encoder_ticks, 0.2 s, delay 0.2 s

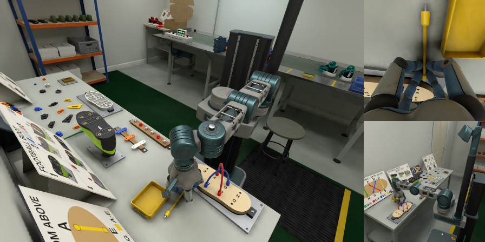R joints -87 88 80 21 48 89 83, 558 93 20, -20 -1 -98, -67 -73 14, 21, tips 0 -20 157, 19 0 156, 0 21 157, -20 0 157. Torso joints 576. Base. Camera 942 288 609, -70 -43 -57, -56 82 7
1062,3053,2960,2288,2593,3062,2997,21,0,-20,157,19,0,156,0,21,157,-20,0,157,576,0,0,2048

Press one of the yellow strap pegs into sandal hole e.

1064,3051,2962,2288,2592,3061,2997,1,0,-13,154,9,0,152,0,9,151,-9,0,152,576,0,0,2048
